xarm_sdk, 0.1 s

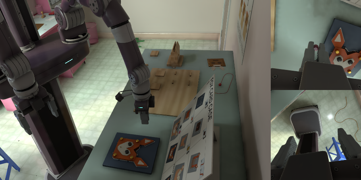R 287 -169 221, 0 0 -100, 0 -100 0, 94. L 472 150 77, 1 1 -100, 53 -85 0, 11. Base. Camera 962 -363 746, -58 57 -59, 75 65 -11
right.set_servo_cartesian([287.3, -169.2, 221.4, 179.9, 0.2, 0.0])
right.set_gripper_position(850)
left.set_servo_cartesian([472.3, 150.1, 76.7, -180.0, -0.8, 32.2])
left.set_gripper_position(102)
base.move(0.0, 0.0, 0.0)

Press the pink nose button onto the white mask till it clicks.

right.set_servo_cartesian([287.4, -169.3, 221.3, 179.9, 0.1, 0.0])
left.set_servo_cartesian([462.5, 97.7, 72.6, -180.3, -0.1, 29.7])
left.set_gripper_position(0)
base.move(-0.1, 0.0, 0.0)
